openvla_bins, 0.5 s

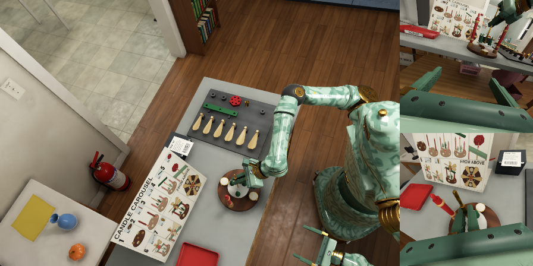R 149 202 1137, -65 40 64, -7 -88 47, 7. L 415 445 1106, -82 -26 52, 45 -85 29, 110. Base. Camera 1263, -20 -45 -87

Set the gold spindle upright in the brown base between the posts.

129 131 133 128 128 128 0 128 128 128 128 128 128 255 128 128 128
